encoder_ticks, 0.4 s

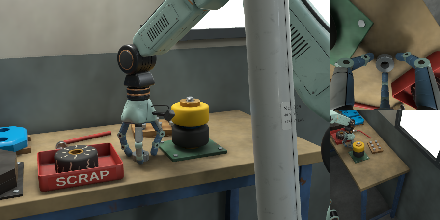R joints -27 26 92 -6 53 -71, 453 237 17, -1 0 -100, -19 98 0, 58, tips 0 -37 146, 32 18 147, -32 18 147. Torso joints 174. Base. Camera -443 477 377, 91 -32 -25, -33 -94 -2
1742,2347,3091,1982,2650,1241,58,0,-37,146,32,18,147,-32,18,147,174,0,0,2048

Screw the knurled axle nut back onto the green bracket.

1742,2346,3092,1982,2650,1241,25,0,-28,146,22,13,145,-23,14,145,174,0,0,2048
